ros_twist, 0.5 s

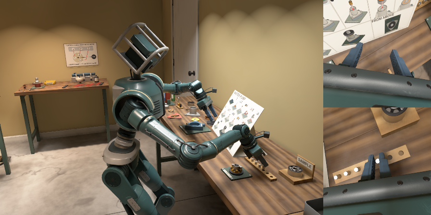R 642 -139 51, 58 12 -81, 19 -98 -1, 11. L 429 190 164, 51 -19 -84, -37 -93 -1, 63. Base. Camera 302 -1280 676, -11 95 -29, 99 11 -3

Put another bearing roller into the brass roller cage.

right_twist: {linear: {x: -0.131, y: -0.018, z: 0.070}, angular: {x: 0.00, y: 0.00, z: 0.00}}
right_gripper: {position: 0.008}
left_twist: {linear: {x: 0.000, y: 0.000, z: 0.000}, angular: {x: 0.00, y: 0.00, z: 0.00}}
left_gripper: {position: 0.063}
cmd_vel: {linear: {x: 0.000, y: 0.000}, angular: {z: 0.000}}
